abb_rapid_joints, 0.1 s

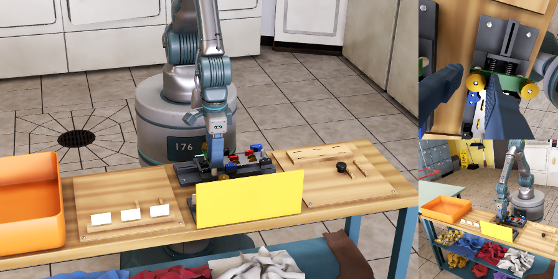R joints -5 22 118 0 44 -89, 475 41 868, -7 0 -100, -100 -7 7, 38. Torso joints 93. Base. Camera 1927 -116 1725, -87 9 -48, 10 99 0
MoveAbsJ [-5.2,22.3,117.8,0.3,43.7,-89.1], vmax, fine, tool0;
g_MoveTo 38.0;
Set_torso [92.6];
Set_base [0.0,0.0,0.0];

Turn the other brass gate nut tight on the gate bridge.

MoveAbsJ [-5.4,22.3,117.7,-2.8,43.4,-114.5], vmax, fine, tool0;
Set_base [0.0,-0.1,0.0];
